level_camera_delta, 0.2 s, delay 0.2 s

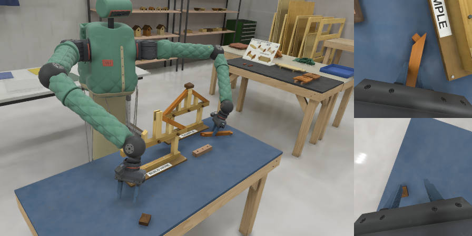R -137 767 822, -8 94 -33, -97 0 22, 56. L 317 893 1630, -33 94 -9, -26 0 96, 24. Base. Camera 1651, 3 44 90, 100 -8 0

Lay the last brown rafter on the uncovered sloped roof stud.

R500500500 L498474493505495504477 B500500500
